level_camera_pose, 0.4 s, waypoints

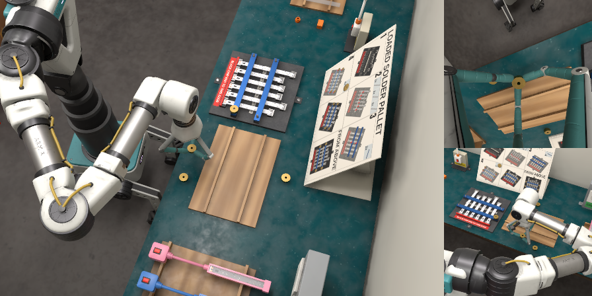R -135 1219 610, 1 100 0, 94 -1 35, 19, tips 0 -15 166, 15 9 167, -14 8 166. Base. Camera 1253, -3 89 46, 100 4 0
R466805402501600500594499535019t500500500i500500500m500500500 B500500500

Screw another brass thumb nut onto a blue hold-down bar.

R479804426500600500523500597005t500508496i488493494m510495495
